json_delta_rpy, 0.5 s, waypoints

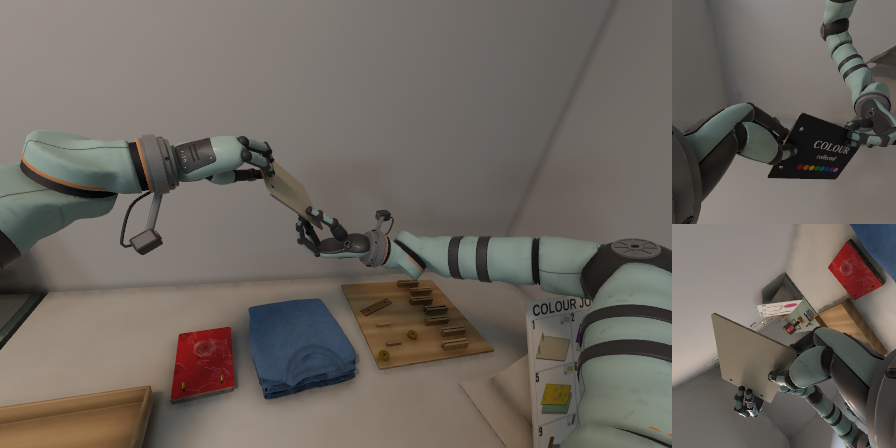R 543 -325 345, 30 64 71, 41 59 -70, 2, tips 14 30 105, 19 44 106, 4 45 105. L 561 -255 421, 31 -88 -36, 57 47 -68, 0, tips 13 -34 104, 18 -45 105, 2 -43 105. Base. Head -40 15. Camera 195 -63 546, 66 -62 -43, -63 -77 15

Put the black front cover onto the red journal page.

{"right": {"position": {"x": 1.6, "y": -33.5, "z": -38.7}, "rotation": {"roll": 7.0, "pitch": 0.5, "yaw": -2.4}, "grip": 0.24, "thumb": {"thumb_x": -0.5, "thumb_y": -6.4, "thumb_z": -0.5}, "index": {"index_x": -0.9, "index_y": 12.4, "index_z": -0.6}, "middle": {"middle_x": 0.0, "middle_y": 9.5, "middle_z": 0.1}}, "left": {"position": {"x": 5.7, "y": 34.5, "z": -46.4}, "rotation": {"roll": 8.0, "pitch": -13.1, "yaw": -8.8}, "thumb": {"thumb_x": 0.0, "thumb_y": -15.0, "thumb_z": -6.0}, "index": {"index_x": -0.5, "index_y": 9.8, "index_z": -4.7}, "middle": {"middle_x": 1.5, "middle_y": 7.3, "middle_z": -3.6}}, "base": {"forward": 0.0, "left": -0.2, "turn_left": 0.0}, "head": {"pan": 0.1, "tilt": 0.0}}
